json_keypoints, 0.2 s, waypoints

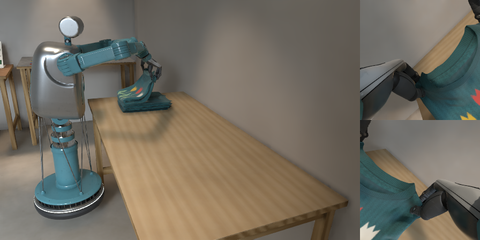R 603 -108 220, -4 0 -100, 100 0 -4, 2, tips 21 33 125, 21 51 126, 4 48 125. L 603 112 220, -4 0 -100, -100 0 4, 2, tips 6 -33 124, 22 -47 125, 10 -54 127. Base. Camera 88 -1925 649, 34 87 -36, 94 -35 3
{"right": {"points": [607.1, -108.1, 339.7, 592.0, -108.1, 220.2, 613.6, -108.2, 219.4], "thumb": [20.9, 32.7, 125.0], "index": [21.3, 51.0, 125.9], "middle": [4.1, 47.6, 125.2]}, "left": {"points": [607.2, 111.7, 340.4, 591.7, 111.6, 220.9, 613.7, 111.6, 220.0], "thumb": [6.4, -33.5, 123.9], "index": [21.5, -47.1, 124.6], "middle": [9.6, -53.8, 126.8]}, "base": [0.0, 0.0, 0.000]}

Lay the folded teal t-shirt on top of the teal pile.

{"right": {"points": [645.5, -107.8, 324.3, 621.1, -108.3, 206.3, 641.0, -108.3, 203.9], "thumb": [19.5, 73.1, 104.8], "index": [17.7, 23.2, 110.3], "middle": [5.3, 35.5, 117.7]}, "left": {"points": [646.3, 111.9, 324.8, 621.6, 111.9, 206.9, 641.5, 111.8, 204.4], "thumb": [19.2, -73.4, 105.0], "index": [18.1, -23.8, 110.8], "middle": [5.5, -38.9, 117.9]}, "base": [0.1, 0.0, 0.000]}
